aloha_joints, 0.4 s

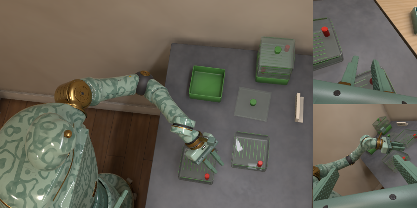R joints 51 33 -5 138 -113 92 -3, 383 -93 338, 23 94 -25, 86 -32 -40, 110. L joints 51 37 -41 111 -161 80 -5, 591 139 91, 64 -39 -66, -53 -85 -1, 27. Torso joints 291. Base. Camera 601 -384 1801, -14 39 -91, 98 18 -8
[0.883, 0.638, -0.721, 1.934, -2.807, 1.397, -0.079, 0.24, 0.893, 0.568, -0.084, 2.400, -1.967, 1.610, -0.046, 1.00, 0.291, 0.000, 0.000, 0.000]

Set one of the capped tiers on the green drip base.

[1.357, 0.721, -1.349, 1.781, -2.861, 1.174, 0.629, 0.27, 0.893, 0.569, -0.082, 2.399, -1.966, 1.611, -0.047, 1.00, 0.291, 0.000, 0.000, 0.000]
